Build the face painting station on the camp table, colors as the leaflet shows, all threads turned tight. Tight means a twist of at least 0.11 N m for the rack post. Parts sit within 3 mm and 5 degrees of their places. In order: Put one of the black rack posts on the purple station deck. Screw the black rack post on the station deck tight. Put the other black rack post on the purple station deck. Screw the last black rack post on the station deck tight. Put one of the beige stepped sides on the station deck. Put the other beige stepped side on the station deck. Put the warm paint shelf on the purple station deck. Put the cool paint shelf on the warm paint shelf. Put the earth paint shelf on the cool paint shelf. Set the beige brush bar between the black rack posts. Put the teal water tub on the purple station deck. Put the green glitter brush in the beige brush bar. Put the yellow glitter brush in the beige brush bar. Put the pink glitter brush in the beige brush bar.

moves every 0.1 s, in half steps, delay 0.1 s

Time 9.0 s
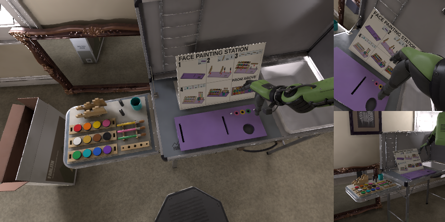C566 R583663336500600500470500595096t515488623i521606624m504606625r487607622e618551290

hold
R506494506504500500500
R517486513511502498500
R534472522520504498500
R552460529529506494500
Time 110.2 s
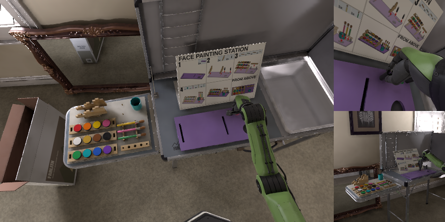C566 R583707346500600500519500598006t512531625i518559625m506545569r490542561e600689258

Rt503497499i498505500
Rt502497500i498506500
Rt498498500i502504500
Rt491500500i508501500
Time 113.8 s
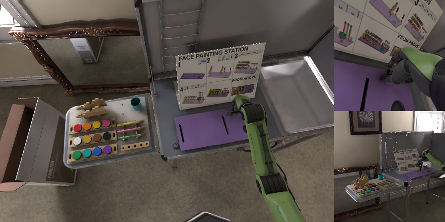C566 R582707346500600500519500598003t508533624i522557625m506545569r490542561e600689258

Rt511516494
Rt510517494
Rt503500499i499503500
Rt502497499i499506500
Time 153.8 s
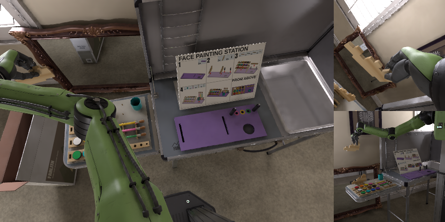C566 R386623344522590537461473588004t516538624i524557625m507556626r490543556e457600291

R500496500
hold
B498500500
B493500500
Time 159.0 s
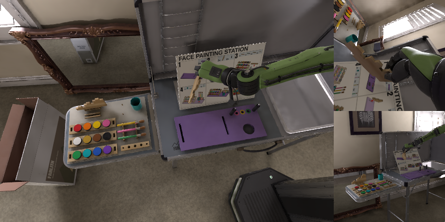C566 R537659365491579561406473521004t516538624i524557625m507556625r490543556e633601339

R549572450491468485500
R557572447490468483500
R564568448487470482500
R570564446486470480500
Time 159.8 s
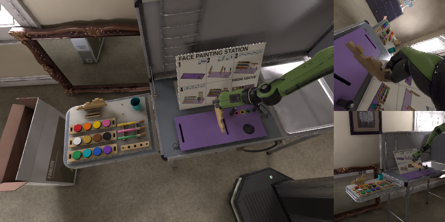C566 R561686344489590542402496482004t516538624i524557625m507556625r490543556e644595344

R522510487
hold
hold
R503498501
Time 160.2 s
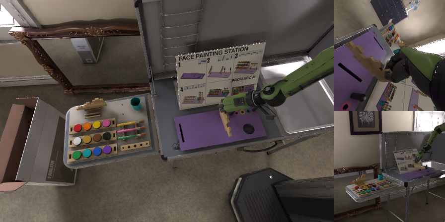C566 R565688341490591539402499479004t516538624i524557625m507556625r490543556e645594344

hold
hold
R509510499499500498500
R517520501
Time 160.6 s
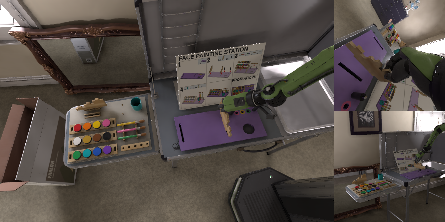C566 R566688341491591539402499479004t516538624i524557625m507556625r490543556e645593345

R526534501501500497500
R525540499
R520538498502498499500
R510528497503498501500
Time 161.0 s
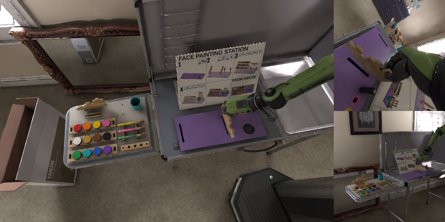C566 R571696341492591540402501479004t516538624i524557625m507556625r490543556e650600342

R502518496
R501510497
R500504500
hold
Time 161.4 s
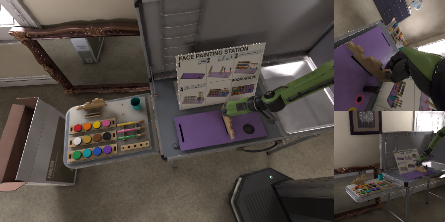C566 R571699341491591541402501478004t516538624i524557625m507556625r490543556e653606340

hold
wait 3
R499500498
R499504498
R499506498
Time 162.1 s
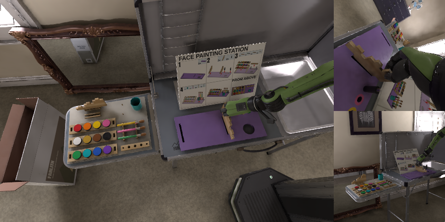C566 R571699341491591541402501478004t516538624i524557625m507556625r490543556e653607339

R500506500
R500506500
R502508499500500500500
R501510497
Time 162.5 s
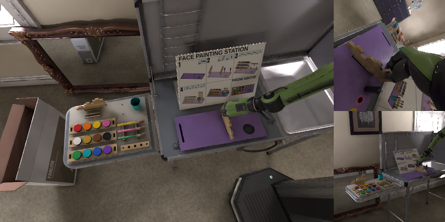C566 R571701341491591541402500478004t516538624i524557625m507556625r490543556e654609338

R499510498
R499510498
R502508499
R500508496500500500500
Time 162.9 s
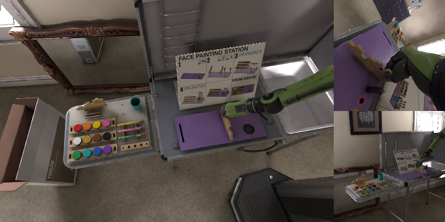C566 R571703341491591541402500478004t516538624i524557625m507556625r490543556e655611337

R500508493m499489494
hold
hold
Rt505520492
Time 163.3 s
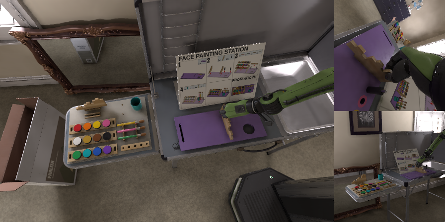C566 R571703341491590542402500478004t514538624i524556625m507556625r490543556e655613336

R502506496
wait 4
R502508496
R502508496502500499500
R503510493
R505514492t506521492
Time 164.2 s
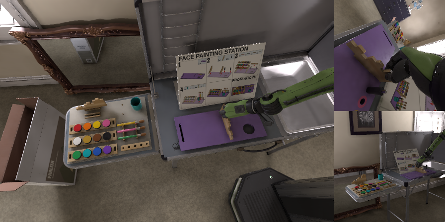C566 R571704341491590542402500478004t514537624i524556624m507555625r490543556e655613336

R504514491
hold
R503508493
hold
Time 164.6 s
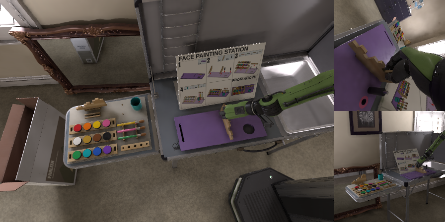C566 R571705340491590543402501478004t514537624i524556624m507555624r490543556e655615335

hold
R504504495t508522492m498490496
R504500495
R504494495
R501490495
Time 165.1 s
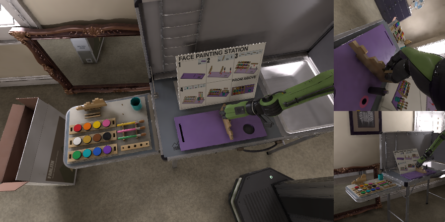C566 R571705340491590542402501478004t515537625i524556624m505555625r490543556e656614335

R501488495m501491496
R502490496500500500500
hold
hold
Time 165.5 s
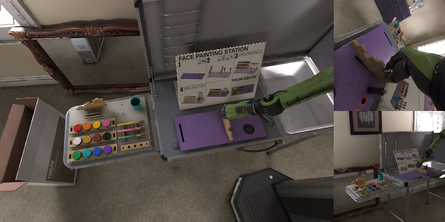C566 R571703339491590542403501478004t517537625i525557625m507555625r490543556e655612336

hold
Rt503521491i497489496m499490495
hold
R500500500
hold
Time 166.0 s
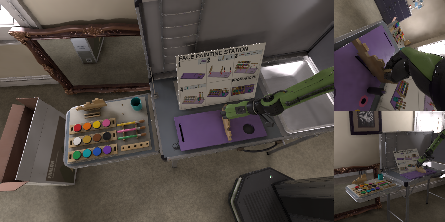C566 R571703339491590542403501478004t517537625i524557625m507555625r490543556e655612337

hold
R499496503502494499500
R499494503503488501500
R500492504504486500500
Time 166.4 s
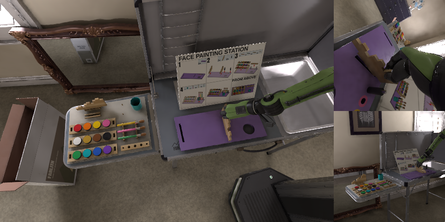C566 R571702340491590542403501477004t517537624i524557625m507555625r490543556e655612337

R502492503504488500500
R501494502502492499500
R500496500t502521492m499491495
hold
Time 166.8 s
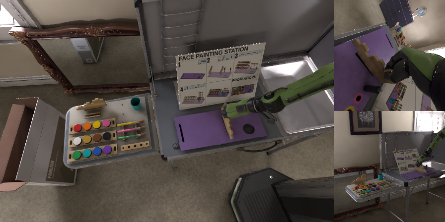C566 R571701340488589544405502468004t517537624i524557625m507555625r490543556e654609338

hold
hold
hold
R501502497
hold
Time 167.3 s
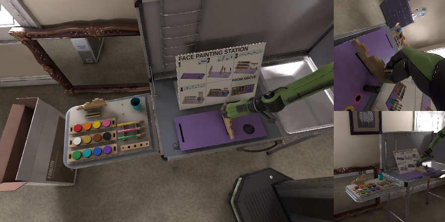C566 R571701341488589543405502468004t517537625i524557625m507555625r490543556e654608339

R501504497
R501506497500498500500
R501508497
R499506498
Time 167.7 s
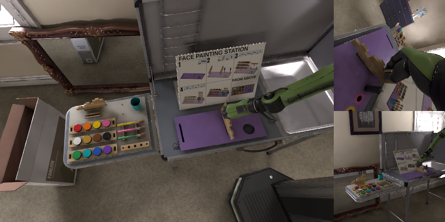C566 R572702340487589543405502468004t517537625i524557625m507555625r490543556e655610338

R500508500500500500500t501522491i498490496m499492496
R502508499
R501510497502500499500
R499510498
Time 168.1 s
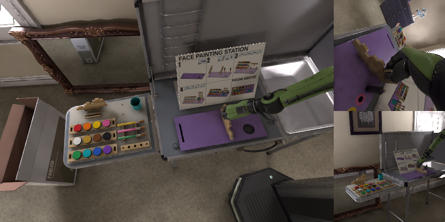C566 R572704340487589544405502468004t517537625i524557625m507555625r490543556e656612337

R499510498
R502506499500500500500
R502504499
hold
